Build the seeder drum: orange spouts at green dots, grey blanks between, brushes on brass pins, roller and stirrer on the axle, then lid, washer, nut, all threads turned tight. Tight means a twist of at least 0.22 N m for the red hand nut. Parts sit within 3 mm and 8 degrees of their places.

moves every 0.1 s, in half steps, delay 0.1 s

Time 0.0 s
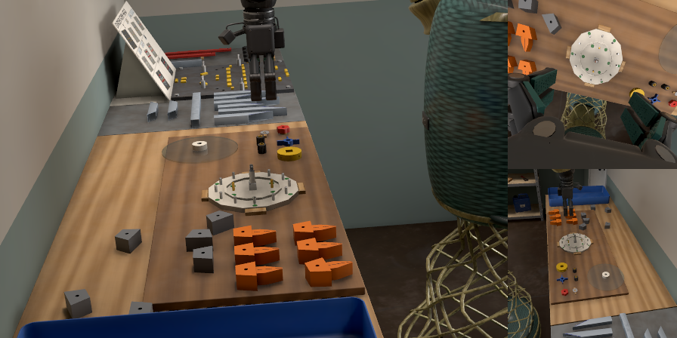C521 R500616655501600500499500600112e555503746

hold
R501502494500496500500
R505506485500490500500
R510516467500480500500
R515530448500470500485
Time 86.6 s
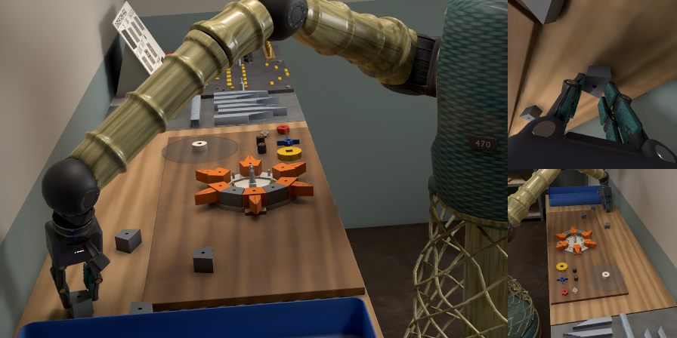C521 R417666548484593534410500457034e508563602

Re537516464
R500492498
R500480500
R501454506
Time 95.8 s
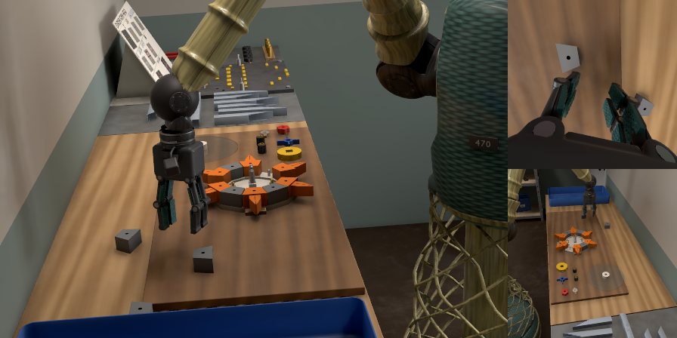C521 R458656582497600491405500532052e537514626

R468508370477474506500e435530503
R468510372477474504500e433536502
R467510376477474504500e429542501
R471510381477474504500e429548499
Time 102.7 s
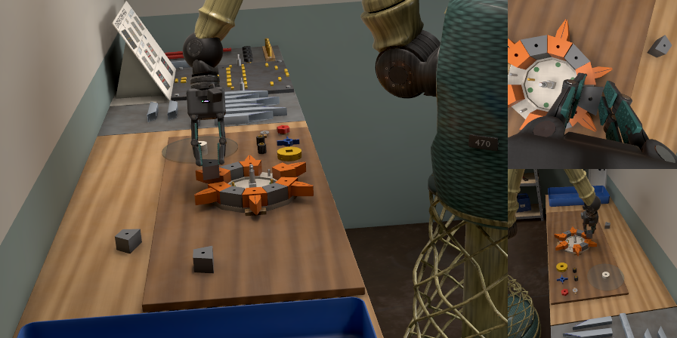C521 R470649653501592462400500495034e531495696

hold
hold
R502502498
R502504498500500498500e499500482
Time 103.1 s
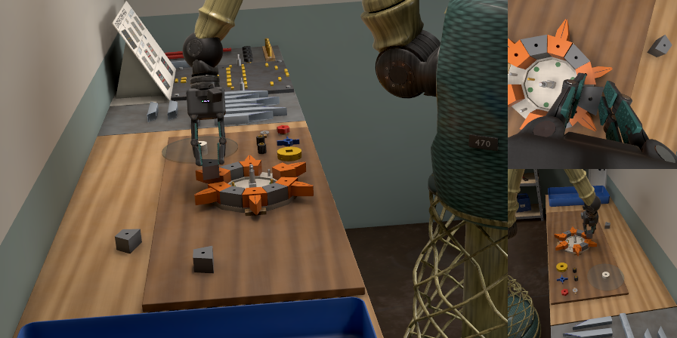C521 R470649653501593462400500495034e531495695

R502506498e499502471
R502508498e496502475
R502508500e495502483
R502510500e495502485
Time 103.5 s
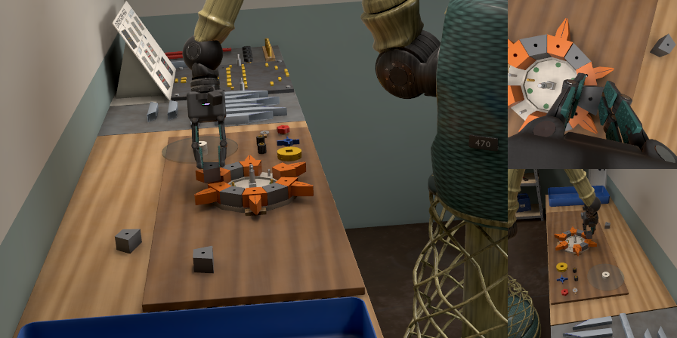C521 R470651653502593462400501495034e531495691

R504510501e495504483
R506510499e497502483
R506508499e497502483
R506508501e497502483
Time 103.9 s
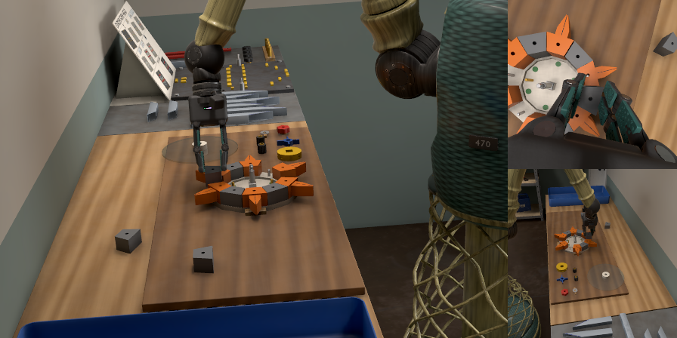C521 R471653653502593462400501495034e530496688

R504510501e495504483
R502510500e493504482
R500510500e492504488
R500510500
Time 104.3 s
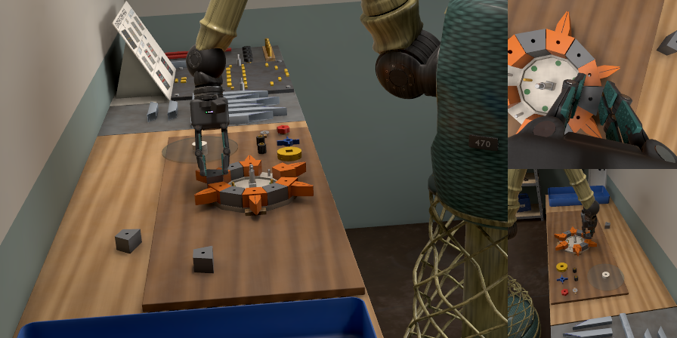C521 R471655653502593462400501496034e529497684

R500510500
R500510500
R500510500
R500512500
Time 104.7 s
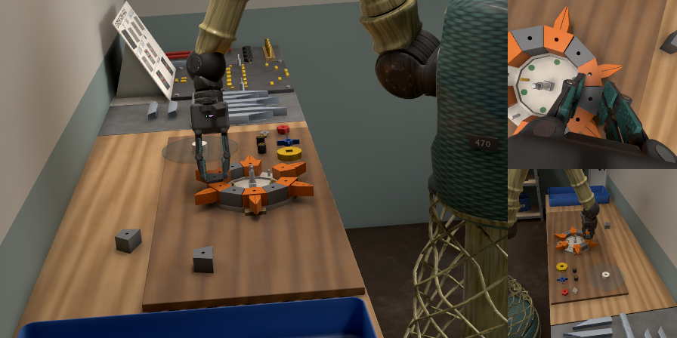C521 R471658653502593462400501496034e525498685

hold
hold
hold
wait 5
R500500498500500500510
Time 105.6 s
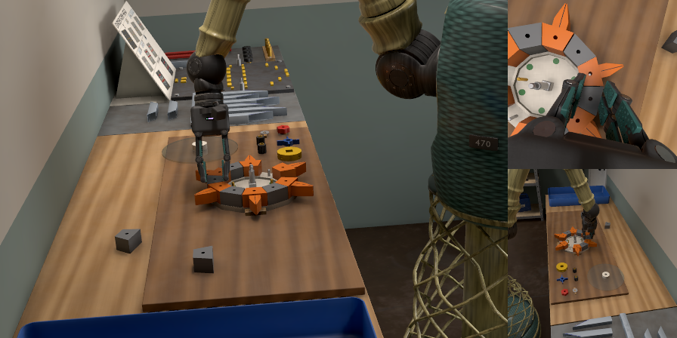C521 R471659653502593462400501496034e525499685

R500500498500500500509
hold
hold
Re498500514
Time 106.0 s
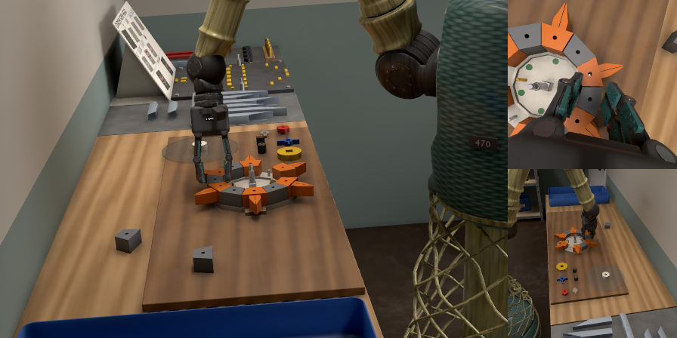C521 R471659653502593462400501496043e525499685

Re495500540
Re492502555
Re490504557
Re490504553
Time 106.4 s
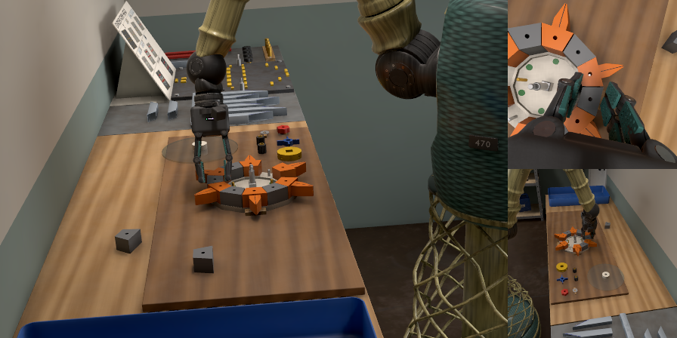C521 R471659653502593462400501495043e523499692

R500492500e499500538
R502482500
R505464495e541478477
R511446486502500500500e564470450
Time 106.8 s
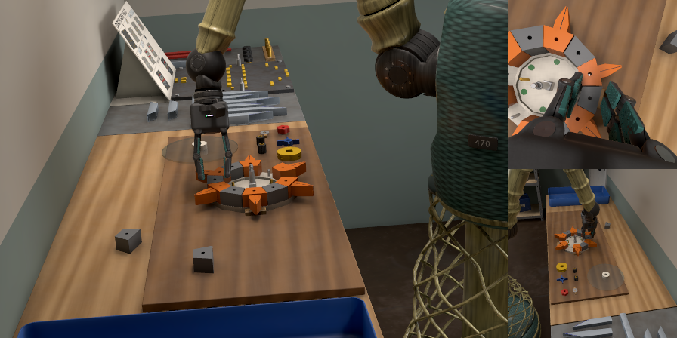C521 R471656653502593462400501495043e524499700

R520446469506500501500
R531462451508500501500
R545482431510500500500
R556494413512500500500e562490389
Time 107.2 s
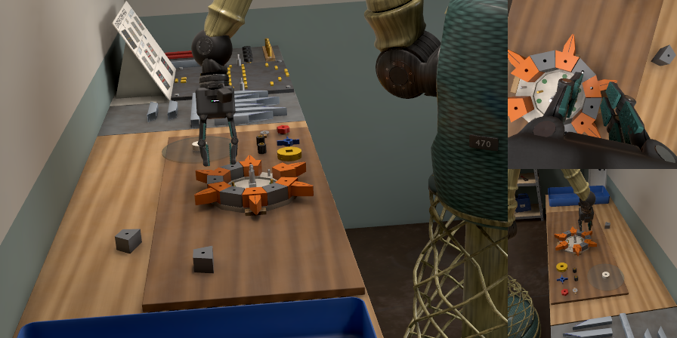C521 R478647643502595468400500496043e541492682

R565498400514500500500
R572500395516498501500
R572500393516498501500e599514369
R570500393516500499500e608524371
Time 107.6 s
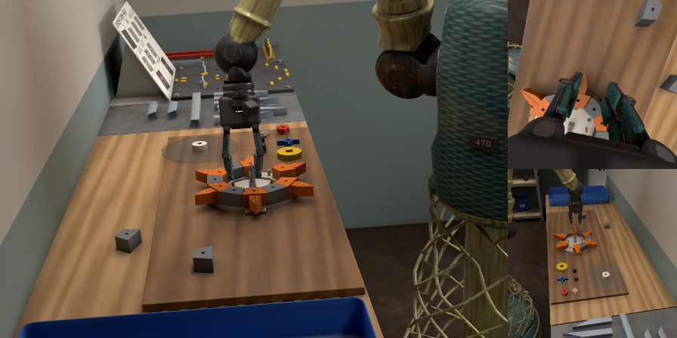C521 R490647624501598478400500495043e553492661

R570500393514500499500e613532382
R567500398514500500500e602532407
R547500431e560520450
R517498473502500500500e516504489
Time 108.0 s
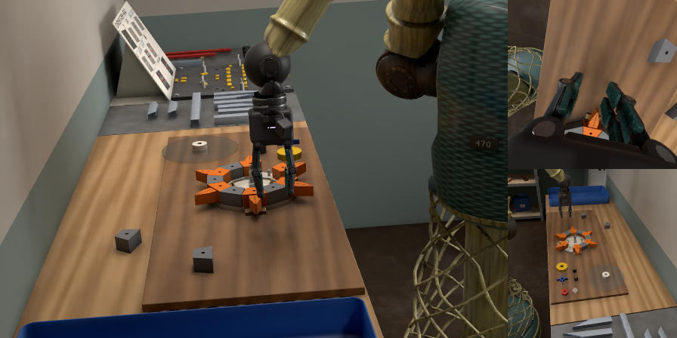C521 R504647602500600490400500495043e578499635

hold
hold
hold
hold
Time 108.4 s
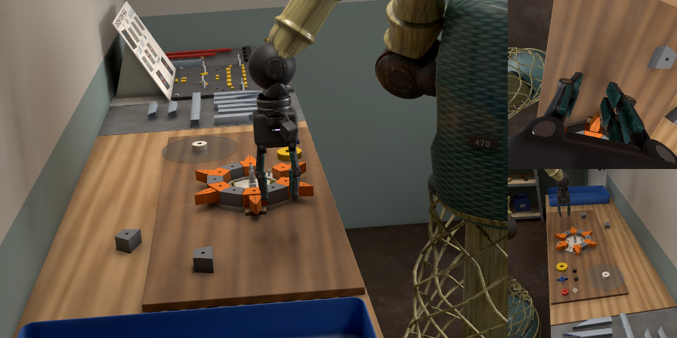C521 R505647601500600490400500496043e580499633

hold
hold
hold
hold
hold
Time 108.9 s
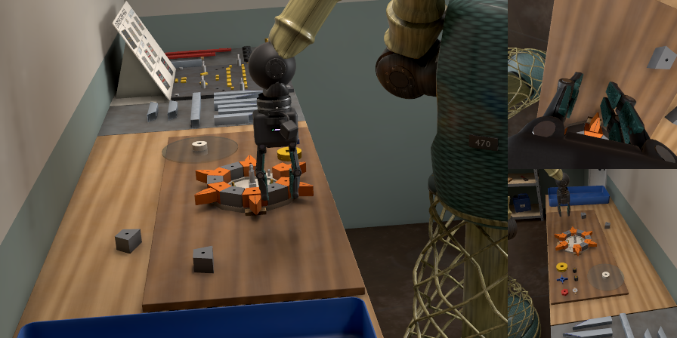C521 R505647601500599490400500496043e580499633

R491500492498500500500
R480498484496500499500
R461500469492500501500
R443504455488500500509e428504505
